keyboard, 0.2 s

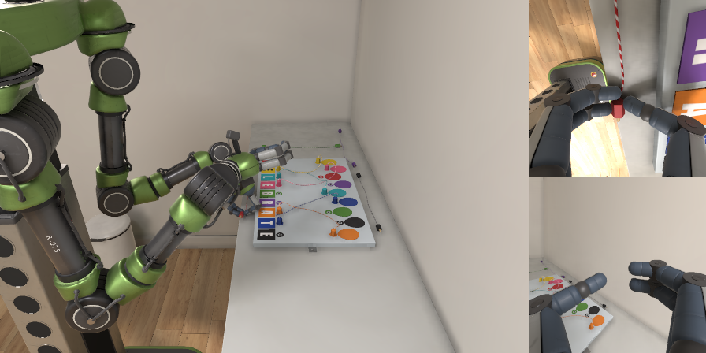R 35 383 809, 83 -13 53, 47 -32 -82, 25, tips 0 -22 129, 12 21 130, -12 21 131. L -97 768 1082, -3 100 -5, 96 1 -26, 7, tips 0 15 129, 12 -5 131, -12 -13 130. Base. Camera 1629, -1 50 87, 100 3 0

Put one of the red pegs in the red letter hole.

L> r11 w1 x6
